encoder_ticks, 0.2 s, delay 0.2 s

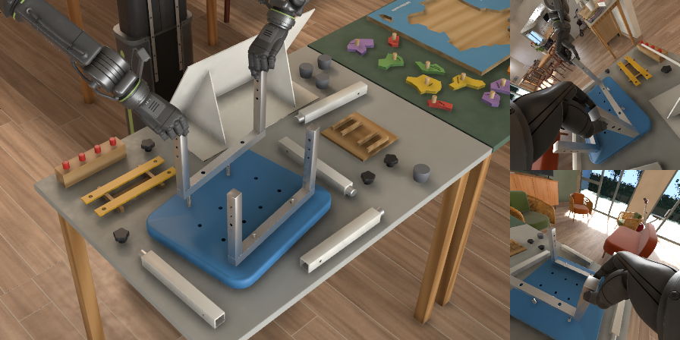R joints 72 84 -106 104 111 -18 -3, 447 -341 274, -7 43 -90, 99 15 0, 9, tips 13 23 104, 13 51 106, 6 38 53, -8 36 48, -18 35 43. L joints 86 20 -116 105 69 -29 14, 406 -73 276, 0 0 -100, -15 99 0, 8, tips 13 -24 105, 13 -52 105, 5 -38 53, -8 -35 47, -18 -35 43. Torso joints 873. Base. Camera 1412 -1036 1203, -55 52 -66, 68 73 1
2871,3002,846,3234,3316,1839,2009,9,13,23,104,13,51,106,6,38,53,-8,36,48,-18,35,43,3028,2270,733,3241,2837,1721,2208,8,13,-24,105,13,-52,105,5,-38,53,-8,-35,47,-18,-35,43,873,0,0,2048

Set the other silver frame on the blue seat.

2806,3007,887,3144,3561,1806,1728,0,17,53,91,19,23,91,6,37,53,-8,36,48,-18,34,44,2992,2184,745,3173,2797,1715,2259,0,16,-53,92,18,-24,91,5,-38,53,-9,-35,48,-18,-35,43,874,0,0,2048
